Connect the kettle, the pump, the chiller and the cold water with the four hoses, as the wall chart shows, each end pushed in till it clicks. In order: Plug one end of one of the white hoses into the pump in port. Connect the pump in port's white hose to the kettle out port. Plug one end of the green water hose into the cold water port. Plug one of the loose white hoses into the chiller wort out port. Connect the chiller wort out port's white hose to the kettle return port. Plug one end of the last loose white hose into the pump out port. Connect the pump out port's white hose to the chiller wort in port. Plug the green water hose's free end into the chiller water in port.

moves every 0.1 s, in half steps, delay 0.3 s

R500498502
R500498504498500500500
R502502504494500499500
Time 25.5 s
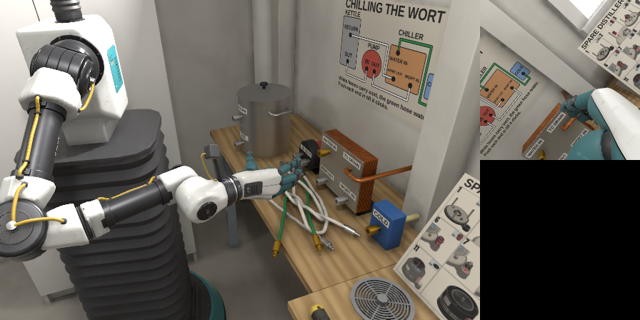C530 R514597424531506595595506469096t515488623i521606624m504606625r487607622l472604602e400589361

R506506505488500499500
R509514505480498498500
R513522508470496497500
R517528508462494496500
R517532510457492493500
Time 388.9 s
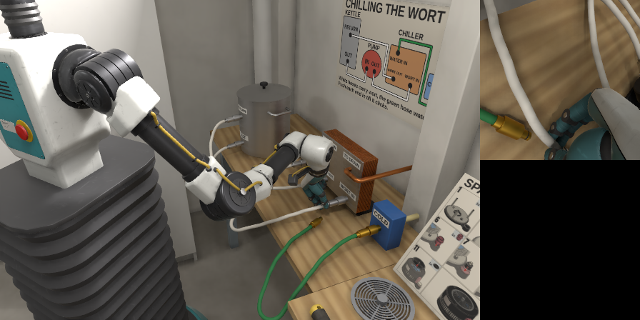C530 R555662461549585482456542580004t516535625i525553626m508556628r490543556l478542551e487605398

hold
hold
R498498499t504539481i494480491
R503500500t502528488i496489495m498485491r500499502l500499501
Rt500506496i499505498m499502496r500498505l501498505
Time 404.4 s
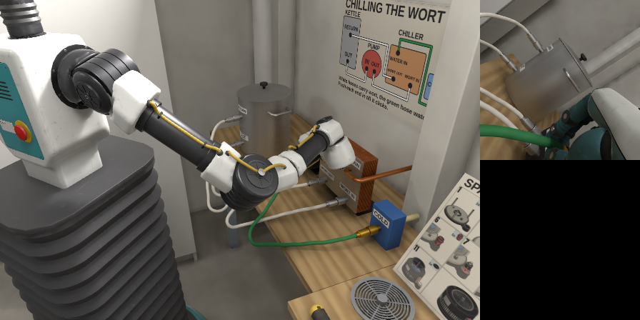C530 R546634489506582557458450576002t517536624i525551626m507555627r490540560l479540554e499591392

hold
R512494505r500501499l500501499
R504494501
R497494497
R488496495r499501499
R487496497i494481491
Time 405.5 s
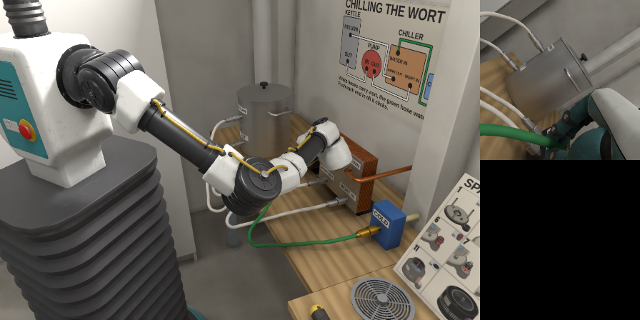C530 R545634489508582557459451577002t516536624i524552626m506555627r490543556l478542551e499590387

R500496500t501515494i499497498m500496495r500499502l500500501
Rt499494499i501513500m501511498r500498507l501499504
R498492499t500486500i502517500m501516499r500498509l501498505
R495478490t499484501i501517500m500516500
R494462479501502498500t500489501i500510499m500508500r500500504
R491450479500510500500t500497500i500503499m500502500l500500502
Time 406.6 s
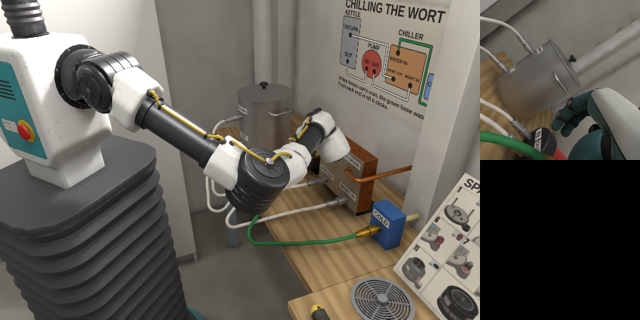C530 R544622485514582556467451580035t515522624i523571625m506572625r490540566l478540558e503576376

R495482506
R496492505l501499501
hold
R497496503501500498500
hold
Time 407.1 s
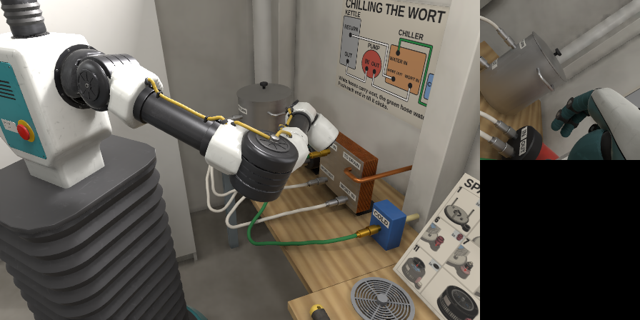C530 R543616485519582554475451583034t515522624i523571625m506572625r490540566l478539560e505567372

hold
R496498502
hold
R494498500497504500500t500492500i500508500m500508500
R487496502494508500500
R479494503493510499500
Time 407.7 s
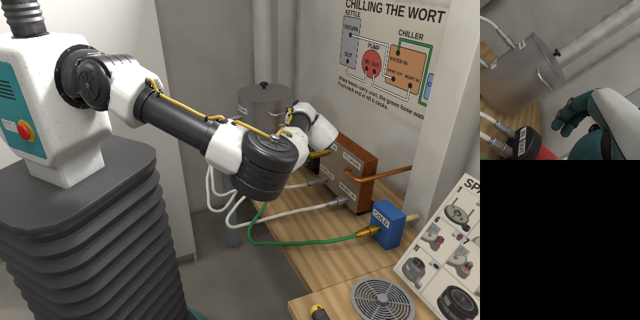C530 R543616485520581555475450583034t515522624i523571625m506572625r490540566l479539560e505567371

R475492505494510498500
R472490505494510498500
R469490505493512496500
R468490504491512498500
R469490502491514498500
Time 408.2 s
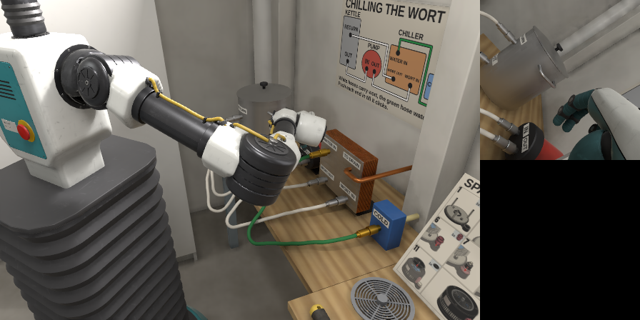C530 R538615485525584547482456588050t515514624i523579625m506579625r490540566l479539560e503569369

R469488502491514498500
R458488503487520497500
R448484506483526499500
R445482506482528500500
R447484507482526500500
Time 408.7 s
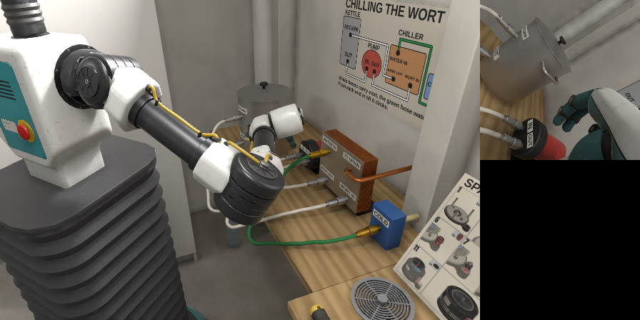C530 R530614485531588536493464593050t515514624i523579625m506579625r490540566l479539560e497580368

R449486507482524500500
R452488507483524501500
R454488505483522501500
R459490505485518503500
R469492502487514502500
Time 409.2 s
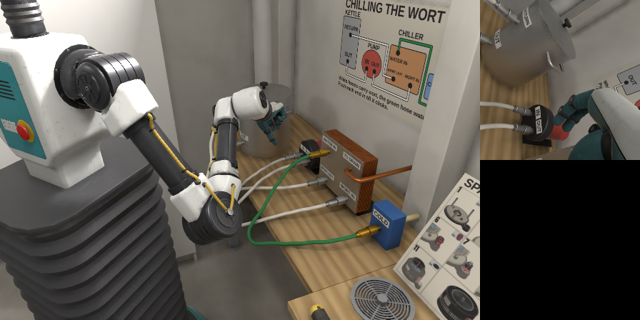C530 R516610485537592513519479596050t515514624i523579625m506580625r490540566l479539560e473613393

R484496500
R494498500
hold
hold
hold
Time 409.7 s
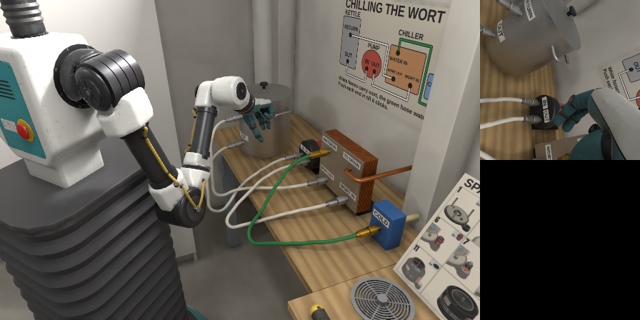C530 R511609485537593504527486595050t515514624i523579625m506580625r490540566l479539560e457620413

hold
hold
R497498503
hold
hold
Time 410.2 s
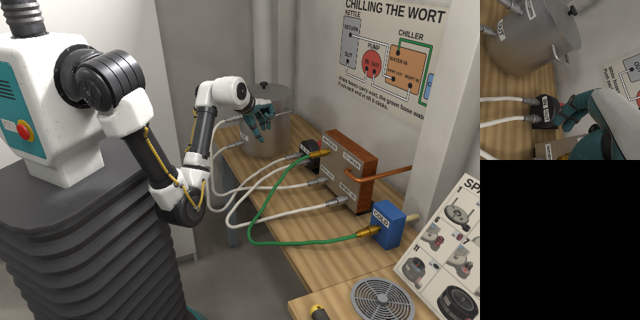C530 R511609485537593503526486595050t515514624i523579625m506580625r490540566l479539560e457620413

hold
hold
hold
hold
hold
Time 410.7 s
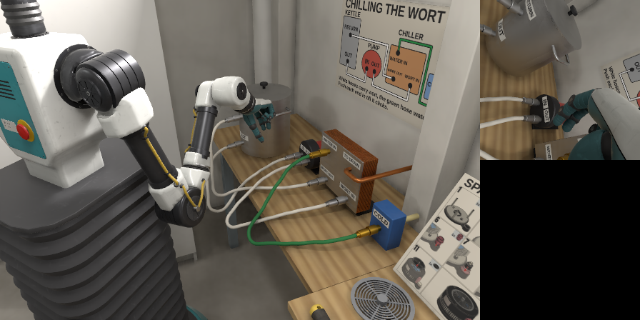C530 R511609486537593503526486595050t515514624i523579625m506580625r490540566l479539560e457620414

hold
hold
hold
hold
hold
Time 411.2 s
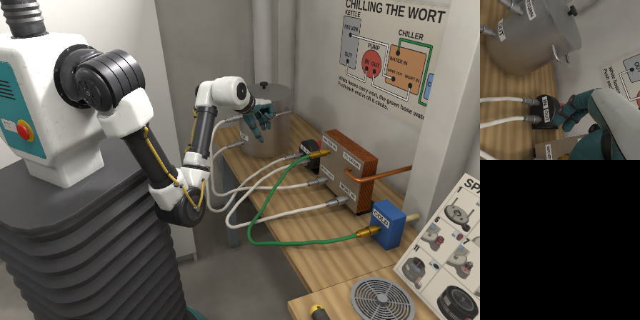C530 R511609486537593503526486595050t515514624i523579625m506580625r490540566l479539560e457620414

done
